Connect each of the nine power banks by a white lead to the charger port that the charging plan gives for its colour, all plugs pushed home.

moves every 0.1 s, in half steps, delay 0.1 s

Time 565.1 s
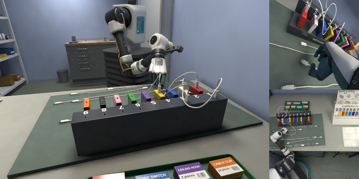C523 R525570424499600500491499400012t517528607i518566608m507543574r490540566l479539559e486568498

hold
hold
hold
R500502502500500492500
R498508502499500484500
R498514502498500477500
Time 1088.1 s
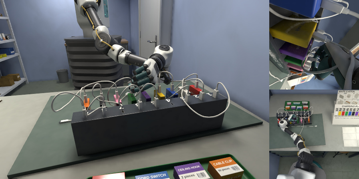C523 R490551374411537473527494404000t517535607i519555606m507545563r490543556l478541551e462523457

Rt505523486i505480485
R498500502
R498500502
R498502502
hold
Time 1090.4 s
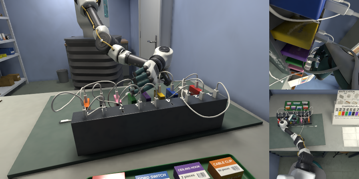C523 R490552374412538472527492404000t517536606i519555607m507545563r490543556l478541551e463523457

R497504504496500499500
R497506504
hold
R497506504500500502500
Rt506523485i505480486
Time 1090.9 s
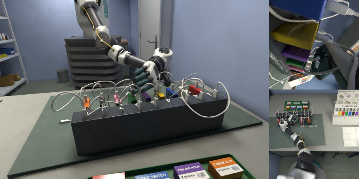C523 R490552374412537471527489404000t516536606i519556607m507545563r490543556l478541551e463524457

hold
hold
R498506502500502500500
R498506502502506500500
R499504504502508500500
R499504504502510502500
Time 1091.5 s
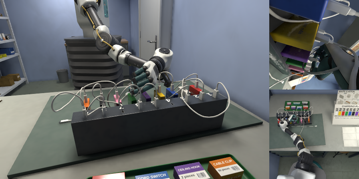C523 R490552374411538473525489404000t516536606i519556607m507545563r490543556l478541551e465522457

R497504504502508502500t505523485
hold
R497504504
hold
R497504504
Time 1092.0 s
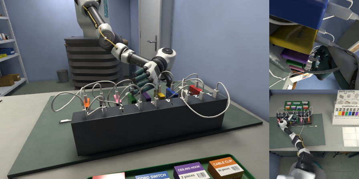C523 R490552374410537477521490403000t516536606i519556607m507545563r490543556l478541551e468521457

hold
hold
hold
R497506506500502500500
R497508506498504500500
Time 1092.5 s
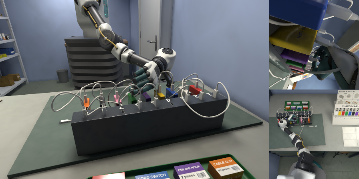C523 R491552374410537477521490403000t515536606i519556607m507545563r490543556l478541551e468520457

R497510506496504499500
R497510506496504501500
R495510505498504502500
hold
hold
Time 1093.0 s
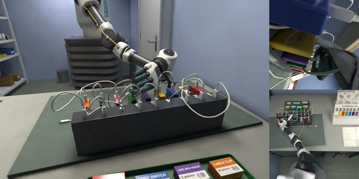C523 R490553374410537479517487402000t515537605i519556607m507545563r490543556l478541551e470519458

R495508505
hold
R497510506
hold
hold
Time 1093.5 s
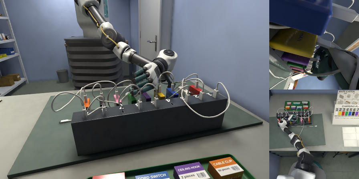C523 R491553374410537479517486402000t514537605i519557607m507545563r490543556l478541551e471519458

R495508505
hold
hold
hold
R495510507500500500500
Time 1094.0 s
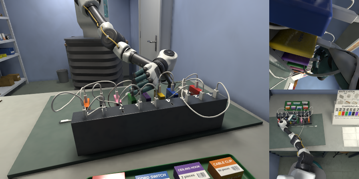C523 R491553374410537479517486402000t514537605i519557607m507545563r490543556l478541551e470519458

R495510507498500500500
R495510507498500502500
R494510509498500502500
R494512509
R495512507
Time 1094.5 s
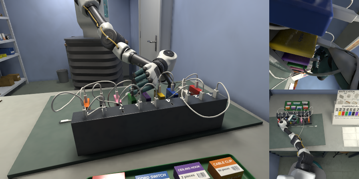C523 R490553374410538478517484403000t514538605i519557607m507545563r490543556l478541551e470520458

hold
hold
hold
R495512507502500500500
R495512507503498496500
R493512505503496493500
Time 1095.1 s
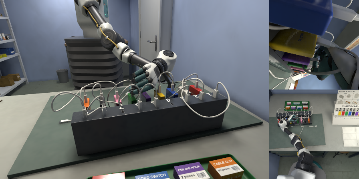C523 R490553374411539478517483403000t514538604i519557607m507545563r490543556l478541551e469520458

R493510505505496493500
R493512505505498495500
hold
hold
hold
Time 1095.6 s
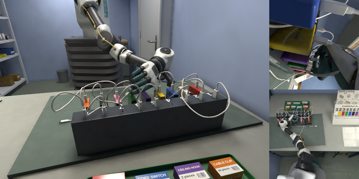C523 R490553374413544477518484403000t514538604i519557607m507545563r490543556l478541551e465522457

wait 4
R497514507
R497516507500500500500
hold
R497518507498498500500
hold
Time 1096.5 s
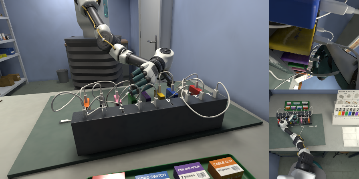C523 R490554374414545476518482403000t514538604i519557607m507545563r490543556l478541551e465522457

R497518507
hold
R499520508
hold
hold
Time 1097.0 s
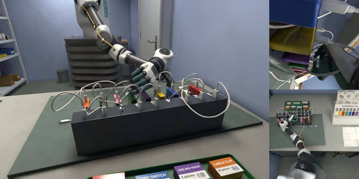C523 R490554374414545475518481404000t513538604i519557607m507545563r490543556l478541551e464523457

Rt508520488i505478485
hold
hold
R497500504502500500500
R495502505
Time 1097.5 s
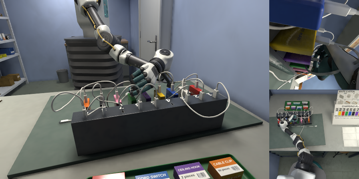C523 R490554374414545475518481403000t513538604i519557607m507545563r490543556l478541551e465523458

R493502505502500502500
R495500507t505516491i504482489
Rt502506497i501493497
R497500506t500499500i500501500
Rt500497500i500503500
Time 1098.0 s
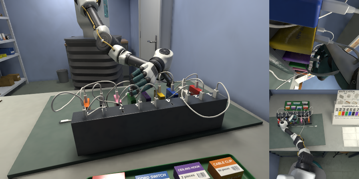C523 R490554375414545476518482403000t513537605i518558608m507545563r490543556l478541551e464523458

Rt500495500i500504499
Rt502492502i499506499m500499505r500498503l500500503
Rt503494502i499506500m500498507r500499503l500499503
Rt503497501m500499509r500498507l501498506
Rt502500500i500501500r500500504l500499504
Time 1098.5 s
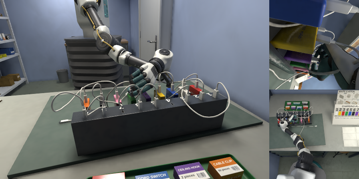C523 R490555375414545476518482403010t516529606i517566607m507543569r490542560l478540554e463523458

Ri500499500m499501505r500500504l500500503
Rt501500500r500500502l500500502
Rr500500502
Rm500500501
Rr500499501l501500501
R501490504t500499500r500499501
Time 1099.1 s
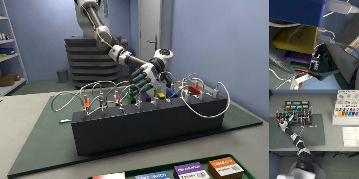C523 R490555375414545476518482403010t517529606i517565608m506543574r490541565l478539558e463523458

R509478506
R519462510r500500501l500500501
R526450511498500500500r500500501
R526446523499498494500
R521450541505492487500
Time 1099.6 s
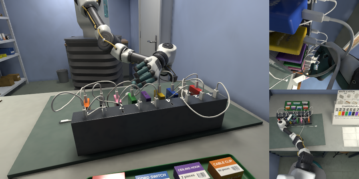C523 R495546377415546475518481403011t517528606i517565608m506543574r490540566l479539560e466522458

R508462556510484481500
R496472564514480480500
R486486565516476479500
R478498561517468477500
R477508557519462475500
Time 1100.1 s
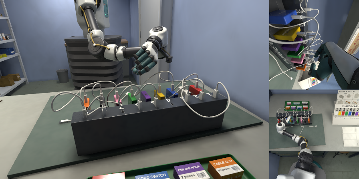C523 R495542391430563466534488407011t517528606i517565608m506543574r490540566l479539560e447530457

R480516551521460473500
R487522548525462474500
R492532551529464477500
R497536558530470479500
R496536564531476485500
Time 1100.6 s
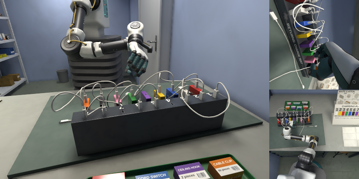C523 R492550404457583463561496421011t517528606i517565608m506543574r490540566l479539560e419523446

R496530562528482491500
R496522552523486494500
R497514538517492497500
hold
R503500507
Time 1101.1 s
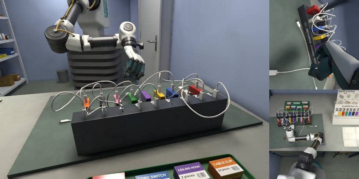C523 R491556415465590474569506428011t517528606i517565608m506543574r490540566l479539560e411514441

hold
hold
hold
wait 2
R504498503
R506498503
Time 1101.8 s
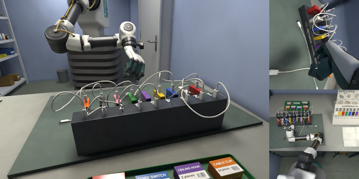C523 R491556415465590474569506428011t517528606i517565608m506543574r490540566l479539560e411515441

hold
hold
hold
R504498503
R511498506500498500500 B498499497
R524498511500496500500 B496499493
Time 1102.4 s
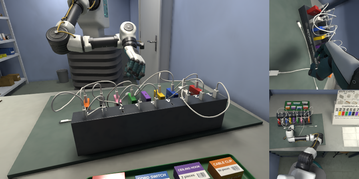C523 R492556415465590474569506428011t517528606i517565608m506543574r490540566l479539560e412517443

R534498514500496500500 B494498490
R543498520500494500500 B492497487
R552498524500492500500 B491496484
R558496525498492500500 B490496482
R562496526498492500500 B489496481
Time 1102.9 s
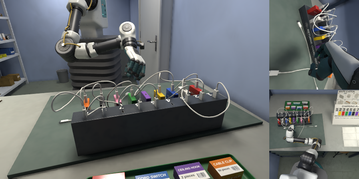C523 R492556415465590475569507428011t517528606i517565608m506543574r490540566l479539560e417533458

R564498528500492500500 B489496480
R562498528500492500500 B489497481
R556496525500492500500 B490497483
R551496522498492500500 B491497485
R541496518 B493497487
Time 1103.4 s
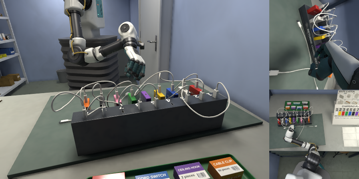C523 R492556415464590475569507428011t517528606i517565608m506543574r490540566l479539560e423540470

R530498512500496498500 B495498491
R519498508 B497499495
hold
R503498505
hold
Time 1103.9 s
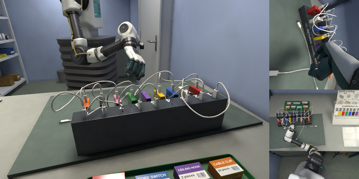C523 R492556415465590475569506428011t517528606i517565608m506543574r490540566l479539560e424540473

hold
hold
R495508503503494494500
R492522509507486487500
R487532516512480480500
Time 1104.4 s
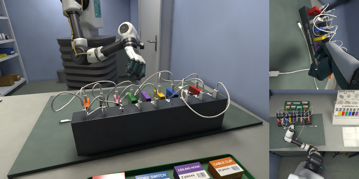C523 R492558415468591475571506430011t517528606i517565608m506543574r490540566l479539560e420540472

R485536528517476477500
R481536545521474475500
R481532559525472474500
R482524564526476478500
R484516562526480482500
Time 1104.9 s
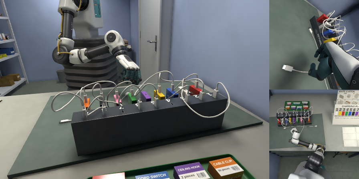C523 R489567425491599486585500447011t517528606i517565608m506543574r490540566l479539560e395536465

R488510553523486488500
R490506541518490493500
R496502522509494496500
R500500508
hold
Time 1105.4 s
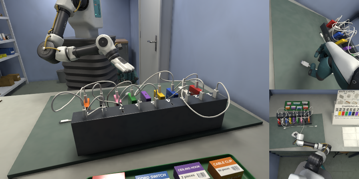C523 R486570435500600500590500456011t517528606i517565608m506543574r490540566l479539560e386532462

hold
R502498502
R502500502504500499500
R500506500509498496500
R498514498518498493500
R498520498525498488500
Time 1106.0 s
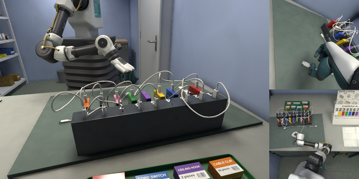C523 R487571436502600504590500456011t517528606i517565608m506543574r490540566l479539560e384529458

R498522498529496485500
R496524497532496484500
R496524497534496484500
R496526497531498485500
R498526498527498487500
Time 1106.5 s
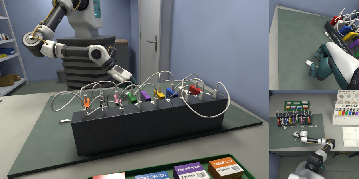C523 R486577436514594530591499459011t517528606i517565608m506543574r490540566l479539560e379518448

R498526498522498490500
R500524500514498492500
R502520502
R502514502
R502508502
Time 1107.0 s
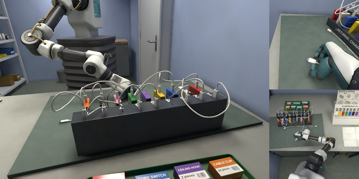C523 R486584435520588542592498460011t517528606i517565608m506543574r490540566l479539560e380519448

R502506502
R502502502
hold
Rt500500501
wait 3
Rt500502500i500498500
R502496502t501505498i501495498m500500498r500500498l500500498
Rt501510496i502491496m500500497r500500497
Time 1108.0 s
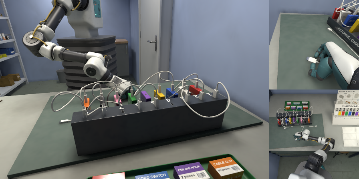C523 R486585435520588542592499460010t517529606i518565608m506543574r490540566l479539560e381519449

R502496502t500500501i500500501m500500501r500499500l500499500
Rt499497502i499503502r500500502l500500501
Ri499504502r500500502
Rl501500501
Rt500499500i500501500
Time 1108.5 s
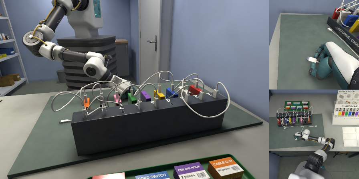C523 R486584435520588542592498460009t517530607i518565608m506543575r490540566l479539560e381519449

hold
Rt500505500i500495500
hold
Ri500495500
Rt500499499i500499499
Rt501500498i501497498m500500499r500500499l500500499
Rt501503497i501494497m500500497r500500497l500500497
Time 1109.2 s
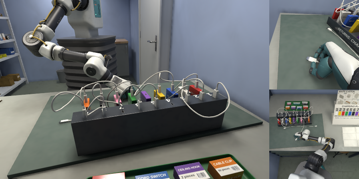C523 R486584435520588542592498460005t517533607i518561608m506543575r490540566l479539560e381519449

Rt501506497i501492497
Ri501494497m500500497r500500497
Rt500508497i501493497m500500497r500500497l501501497
Ri501492497m500500497r500500497
Rm500500497r500500497
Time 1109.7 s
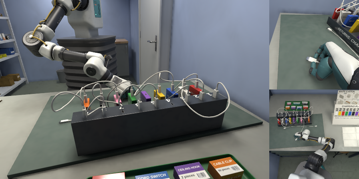C523 R486584435520588542592498460004t518533606i518560608m506543570r490540562l479540556e381519449

Rm500500497r500500497l500500498
hold
Rt501508496m500500497r500501497l500500498
hold
hold
R502494502i502492495m500501498r499501499l500501499
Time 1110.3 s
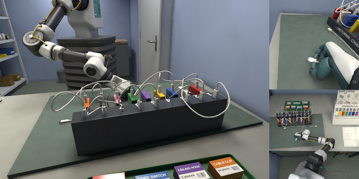C523 R486584435520588542592498460003t517533606i518560608m506543565r490541557l479540552e381519449

R502488502
R502482502
R502482502m500501499r500501499l500501499
R502486502
hold
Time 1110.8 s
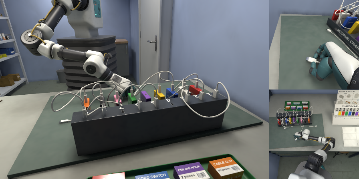C523 R486582436520588542592498460004t518533606i519559608m506545563r490542556l478541551e380517447

hold
hold
Rt502514493i502487492m500500501r500501501l500500501
Rt503521487i504480486
Rt503524485i504478484r500501500
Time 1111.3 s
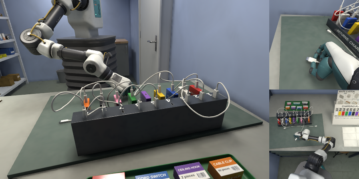C523 R486581436520588542592498460004t518533606i518559608m506545563r490543557l478542551e380517447

Ri505478484
Rt503525484m500500499l501500499
Ri505477484
hold
hold
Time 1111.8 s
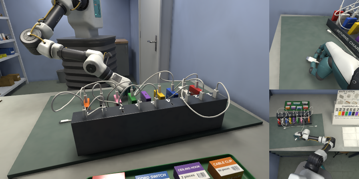C523 R486581435520588542592498460004t519533607i518559609m506545563r490543556l478542551e380517447

hold
R500476500500500502500
R500458500497500506500
R496458499491498517500
R493470497484498530500
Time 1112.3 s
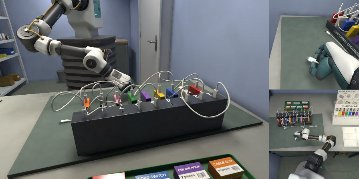C523 R485576435515590540592502461004t519533607i518559609m506545563r490543556l478542551e379511443

R491474484479502537500
R487470473474506540500
R482464466470512539500
R479458461469516535500
R476450457468522531500
